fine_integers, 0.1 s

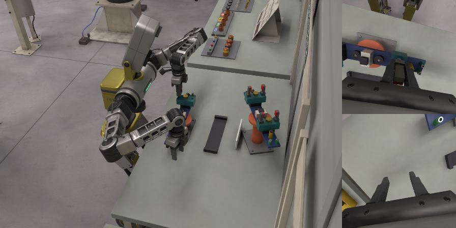R 370 -340 1022, 0 0 -100, 23 97 0, 50. L 248 95 1019, 0 0 -100, 0 100 0, 21. Base. Camera 743 -1414 2206, -26 72 -64, 95 30 -5
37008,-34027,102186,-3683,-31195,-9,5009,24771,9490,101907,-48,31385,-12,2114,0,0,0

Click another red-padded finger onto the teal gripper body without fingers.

36994,-34037,102209,-3684,-31193,-7,5009,24771,9491,100907,-39,31382,-22,0,4,-1,0
